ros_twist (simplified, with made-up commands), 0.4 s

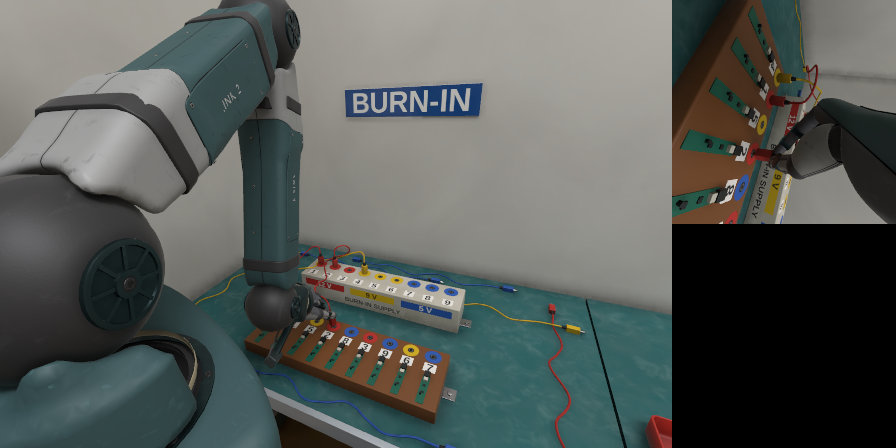R 435 187 68, 71 -20 -68, 28 96 0, 0, tips 15 40 124, 17 56 126, 6 44 69. Base. Camera 62 -236 508, 64 66 -39, 70 -71 -6

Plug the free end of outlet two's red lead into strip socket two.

twist: {linear: {x: 0.005, y: -0.005, z: -0.001}, angular: {x: 0.00, y: 0.00, z: -0.01}}
gripper: {position: 0.001}
thumb: {thumb_x: 0.001, thumb_y: 0.009, thumb_z: -0.005}
index: {index_x: 0.001, index_y: -0.009, index_z: -0.005}
middle: {middle_x: 0.000, middle_y: 0.000, middle_z: -0.012}
cmd_vel: {linear: {x: 0.000, y: 0.000}, angular: {z: 0.000}}
